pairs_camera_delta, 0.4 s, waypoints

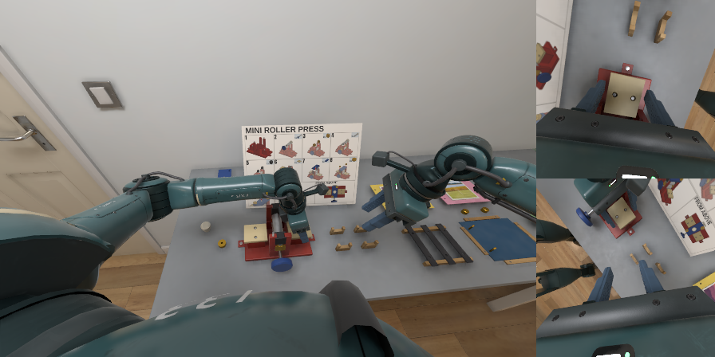R 238 90 462, -33 59 74, 32 -67 67, 46. L 104 151 601, 29 66 69, 9 70 -71, 69. Base. Camera 599, 0 -72 -70

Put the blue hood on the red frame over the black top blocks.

L: position x=-37 y=-71 z=-20 rotation rx=-0.4 ry=-0.8 rz=-0.8
